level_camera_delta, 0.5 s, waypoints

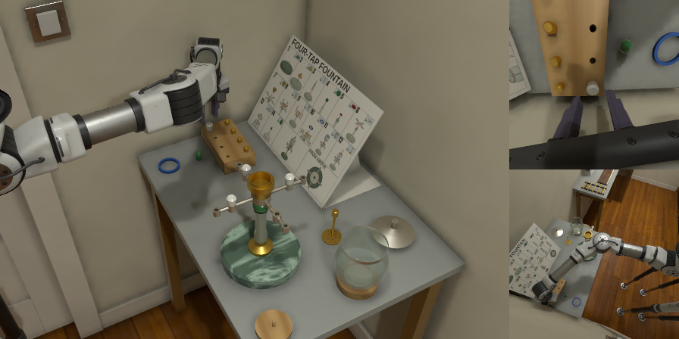R -137 969 1291, -7 99 9, -78 0 -63, 36. Base. Camera 1063, 0 67 74, 100 0 0

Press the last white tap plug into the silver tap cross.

R501529501500500500500 B500500500
